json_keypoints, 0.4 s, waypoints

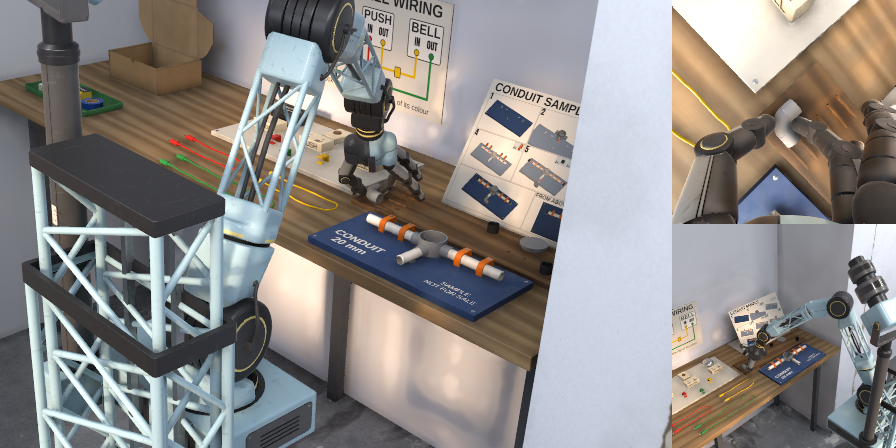R 740 295 41, 37 22 -90, 71 -70 12, 20, tips 0 -23 176, 30 103 172, 0 20 178, -30 103 172. Base. Camera -760 -1022 896, 66 62 -43, 71 -71 5
{"arm": {"points": [695.2, 268.4, 149.5, 725.4, 308.7, 38.8, 753.6, 280.9, 43.5], "thumb": [0.0, -23.3, 175.5], "index": [30.3, 103.3, 172.3], "middle": [0.0, 19.9, 178.0], "ring": [-30.3, 103.1, 172.4]}, "base": [0.0, 0.0, 0.000]}

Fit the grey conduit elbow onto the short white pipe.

{"arm": {"points": [684.7, 257.8, 187.4, 720.2, 292.3, 77.3, 737.8, 274.9, 80.4], "thumb": [0.0, -20.0, 174.3], "index": [30.3, 102.5, 172.8], "middle": [0.0, 13.9, 175.9], "ring": [-30.3, 102.3, 172.9]}}
